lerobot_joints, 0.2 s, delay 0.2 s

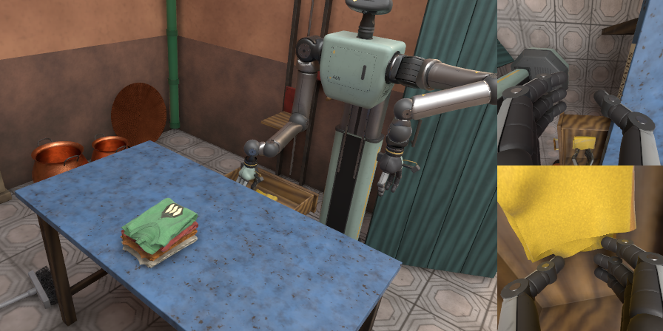R joints -1 0 -7 89 59 -86 -42, 427 -268 700, 1 -5 -100, 98 -18 2, 38, tips 0 -30 143, 23 36 146, 0 26 146, -23 26 146. L joints 113 66 -128 129 -72 -3 -31, 379 329 963, -1 1 -100, 100 -2 -1, 36, tips 0 28 145, 23 -26 146, 0 -26 147, -23 -26 146. Torso joints 806. Base. Camera 1685 686 1716, -70 -53 -48, -63 77 6
{"right_j1.pos": -0.7, "right_j2.pos": -0.3, "right_j3.pos": -6.9, "right_j4.pos": 89.1, "right_j5.pos": 58.7, "right_j6.pos": -86.2, "right_j7.pos": -41.6, "right_grip.pos": 30, "right_thumb_x.pos": 0.0, "right_thumb_y.pos": -29.8, "right_thumb_z.pos": 143.4, "right_index_x.pos": 23.0, "right_index_y.pos": 35.5, "right_index_z.pos": 146.2, "right_middle_x.pos": 0.0, "right_middle_y.pos": 25.8, "right_middle_z.pos": 145.8, "right_ring_x.pos": -23.0, "right_ring_y.pos": 26.4, "right_ring_z.pos": 145.6, "left_j1.pos": 113.1, "left_j2.pos": 66.2, "left_j3.pos": -128.1, "left_j4.pos": 129.5, "left_j5.pos": -71.9, "left_j6.pos": -3.2, "left_j7.pos": -31.3, "left_grip.pos": 29, "left_thumb_x.pos": 0.0, "left_thumb_y.pos": 28.0, "left_thumb_z.pos": 145.2, "left_index_x.pos": 23.0, "left_index_y.pos": -25.9, "left_index_z.pos": 146.5, "left_middle_x.pos": 0.0, "left_middle_y.pos": -26.0, "left_middle_z.pos": 146.7, "left_ring_x.pos": -23.0, "left_ring_y.pos": -25.7, "left_ring_z.pos": 146.4, "t1.pos": 805.6, "forward.pos": 0.0, "left.pos": 0.0, "turn_left.pos": 0.0}

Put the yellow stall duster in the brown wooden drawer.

{"right_j1.pos": -1.0, "right_j2.pos": -0.3, "right_j3.pos": -7.0, "right_j4.pos": 89.4, "right_j5.pos": 58.4, "right_j6.pos": -86.1, "right_j7.pos": -41.9, "right_grip.pos": 22, "right_thumb_x.pos": 0.0, "right_thumb_y.pos": -24.9, "right_thumb_z.pos": 143.5, "right_index_x.pos": 23.0, "right_index_y.pos": 26.4, "right_index_z.pos": 146.5, "right_middle_x.pos": 0.0, "right_middle_y.pos": 20.2, "right_middle_z.pos": 146.4, "right_ring_x.pos": -23.0, "right_ring_y.pos": 20.3, "right_ring_z.pos": 145.6, "left_j1.pos": 113.1, "left_j2.pos": 66.2, "left_j3.pos": -128.1, "left_j4.pos": 129.5, "left_j5.pos": -71.9, "left_j6.pos": -3.2, "left_j7.pos": -31.3, "left_grip.pos": 29, "left_thumb_x.pos": 0.0, "left_thumb_y.pos": 28.3, "left_thumb_z.pos": 145.4, "left_index_x.pos": 23.0, "left_index_y.pos": -26.1, "left_index_z.pos": 146.8, "left_middle_x.pos": 0.0, "left_middle_y.pos": -26.1, "left_middle_z.pos": 146.6, "left_ring_x.pos": -23.0, "left_ring_y.pos": -25.8, "left_ring_z.pos": 146.4, "t1.pos": 805.6, "forward.pos": -0.1, "left.pos": 0.0, "turn_left.pos": 0.0}
